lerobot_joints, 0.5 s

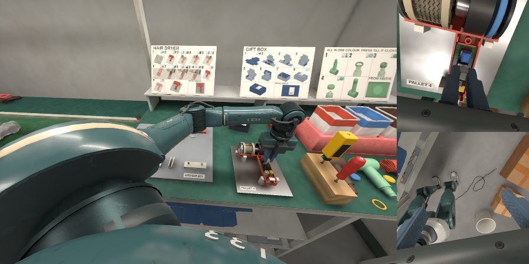R joints 5 119 30 122 -47 100 -138, 281 -308 374, 0 0 -100, 0 -100 0, 110. L joints 73 25 -72 79 -107 96 -87, 535 126 98, 1 -1 -100, 67 -74 1, 11. Torso joints 502. Base. Head 47 39. Camera 88 63 521, 53 57 -63, 73 -68 0
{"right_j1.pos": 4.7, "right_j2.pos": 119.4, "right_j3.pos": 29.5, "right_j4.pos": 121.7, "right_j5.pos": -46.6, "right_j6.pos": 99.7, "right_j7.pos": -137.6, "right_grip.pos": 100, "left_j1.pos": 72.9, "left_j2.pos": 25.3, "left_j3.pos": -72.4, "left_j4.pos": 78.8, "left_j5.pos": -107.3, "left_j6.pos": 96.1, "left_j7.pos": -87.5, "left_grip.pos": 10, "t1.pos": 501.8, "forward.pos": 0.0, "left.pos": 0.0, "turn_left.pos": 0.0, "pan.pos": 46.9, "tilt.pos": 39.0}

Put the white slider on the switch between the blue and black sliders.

{"right_j1.pos": 4.7, "right_j2.pos": 119.3, "right_j3.pos": 29.5, "right_j4.pos": 121.8, "right_j5.pos": -46.5, "right_j6.pos": 99.7, "right_j7.pos": -137.6, "right_grip.pos": 100, "left_j1.pos": 72.0, "left_j2.pos": 24.7, "left_j3.pos": -73.0, "left_j4.pos": 77.5, "left_j5.pos": -107.5, "left_j6.pos": 95.6, "left_j7.pos": -87.5, "left_grip.pos": 0, "t1.pos": 501.8, "forward.pos": -0.1, "left.pos": 0.0, "turn_left.pos": 0.0, "pan.pos": 46.9, "tilt.pos": 39.0}
